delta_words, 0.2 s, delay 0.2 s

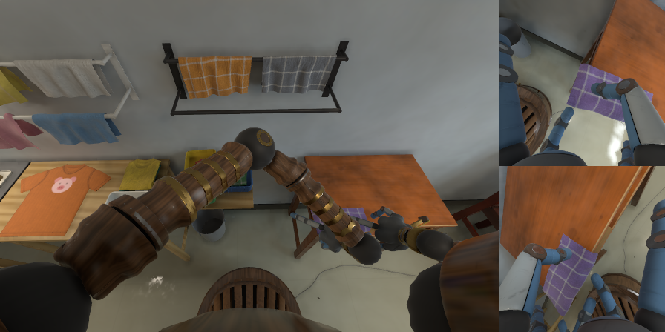R 515 821 272, -1 87 48, -32 46 -83, 60, tips 0 -40 179, 146 0 158, 0 40 179, -144 0 159. L 317 820 270, 0 86 51, 33 -48 81, 55, tips 0 37 179, 146 0 158, 0 -37 178, -146 0 157. Base. Head 0 55. Camera 862, 0 82 58, 100 0 0

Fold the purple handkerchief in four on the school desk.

R left 6 up 48 away 6 tipnear 7 open 1t500500500i500500501m500500500r497500497 L left 23 up 56 near 5 tipnear 4 close 1t500500500i501500500m500500500r500500500 B500500500
